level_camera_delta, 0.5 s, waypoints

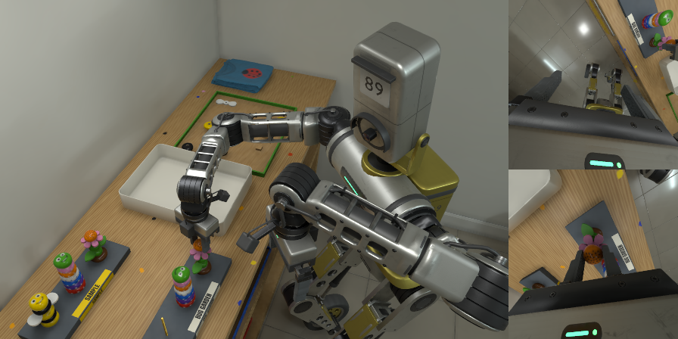R -140 930 695, 0 100 0, 78 0 -62, 33. L 63 669 448, 0 100 0, -33 0 95, 110. Base. Camera 1069, 0 69 73, 100 -1 0

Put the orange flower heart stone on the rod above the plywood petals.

R500507501500500500492 L500500500 B500500500
